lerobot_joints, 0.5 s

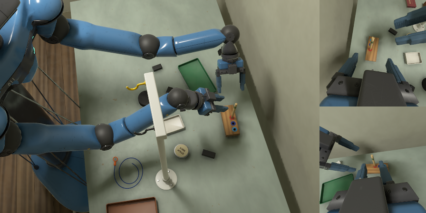R joints -32 43 75 -4 -65 5, 723 172 193, 71 36 -60, 46 -89 0, 38. L joints 16 59 45 39 -99 -79, 747 269 158, 20 -58 -79, -94 -33 0, 84. Torso joints 526. Base. Camera 695 -459 1410, -15 42 -90, 97 24 -6
{"right_j1.pos": -32.3, "right_j2.pos": 43.4, "right_j3.pos": 74.6, "right_j4.pos": -4.4, "right_j5.pos": -65.4, "right_j6.pos": 4.9, "right_grip.pos": 40, "left_j1.pos": 16.4, "left_j2.pos": 59.2, "left_j3.pos": 44.6, "left_j4.pos": 38.5, "left_j5.pos": -99.0, "left_j6.pos": -79.0, "left_grip.pos": 89, "t1.pos": 525.6, "forward.pos": 0.0, "left.pos": 0.0, "turn_left.pos": 0.0}

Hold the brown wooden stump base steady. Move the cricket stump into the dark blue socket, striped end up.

{"right_j1.pos": -32.3, "right_j2.pos": 43.8, "right_j3.pos": 74.9, "right_j4.pos": -4.4, "right_j5.pos": -66.1, "right_j6.pos": 4.9, "right_grip.pos": 40, "left_j1.pos": 16.4, "left_j2.pos": 59.3, "left_j3.pos": 45.3, "left_j4.pos": 38.6, "left_j5.pos": -99.6, "left_j6.pos": -78.4, "left_grip.pos": 89, "t1.pos": 472.9, "forward.pos": 0.2, "left.pos": 0.0, "turn_left.pos": 0.0}
